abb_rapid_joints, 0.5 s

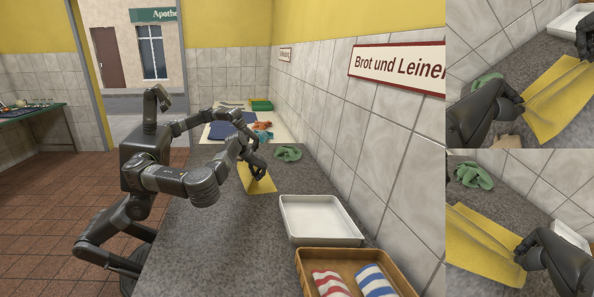R joints 112 39 -88 108 -109 76 -107, 545 -94 71, -4 14 -99, 100 3 -3, 0, tips 14 40 125, 22 49 125, 5 50 126, -12 47 122, -28 49 109. L joints 109 45 -82 104 79 -72 53, 552 122 88, -8 -16 -98, -98 21 4, 0, tips 13 -43 124, 21 -51 126, 1 -51 126, -13 -47 121, -28 -49 110. Torso joints 172. Base. Camera 381 -968 604, 1 91 -41, 100 -3 -3
T_ROB_R: MoveAbsJ [111.6,39.2,-88.4,108.1,-109.4,75.8,-106.9], vmax, fine, tool0;
T_ROB_R: g_MoveTo 0.0;
T_ROB_R: Set_thumb [13.7,39.7,124.5];
T_ROB_R: Set_index [22.1,49.5,125.4];
T_ROB_R: Set_middle [5.3,50.3,126.3];
T_ROB_R: Set_ring [-12.4,46.9,121.7];
T_ROB_R: Set_little [-28.0,49.3,109.4];
T_ROB_L: MoveAbsJ [108.6,44.7,-82.3,104.3,78.6,-72.0,53.4], vmax, fine, tool0;
T_ROB_L: g_MoveTo 0.0;
T_ROB_L: Set_thumb [13.3,-42.6,124.2];
T_ROB_L: Set_index [21.0,-51.1,125.9];
T_ROB_L: Set_middle [1.2,-50.7,126.3];
T_ROB_L: Set_ring [-12.9,-47.0,121.4];
T_ROB_L: Set_little [-27.8,-49.1,109.6];
Set_torso [171.6];
Set_base [0.0,0.0,0.0];

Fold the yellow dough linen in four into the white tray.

T_ROB_R: MoveAbsJ [109.7,34.5,-88.5,96.9,-103.2,78.6,-105.8], vmax, fine, tool0;
T_ROB_R: g_MoveTo 0.1;
T_ROB_R: Set_thumb [19.4,75.9,105.6];
T_ROB_R: Set_index [18.9,27.9,114.8];
T_ROB_R: Set_middle [5.0,38.9,120.2];
T_ROB_R: Set_ring [-12.4,47.6,121.7];
T_ROB_R: Set_little [-27.9,49.6,109.3];
T_ROB_L: MoveAbsJ [107.5,38.5,-84.1,90.5,86.3,-75.1,43.4], vmax, fine, tool0;
T_ROB_L: Set_thumb [20.2,-76.8,105.6];
T_ROB_L: Set_index [19.1,-29.2,115.8];
T_ROB_L: Set_middle [4.7,-38.7,120.3];
T_ROB_L: Set_ring [-12.9,-46.9,121.4];
T_ROB_L: Set_little [-27.7,-49.0,109.6];
Set_base [0.0,-0.1,0.0];
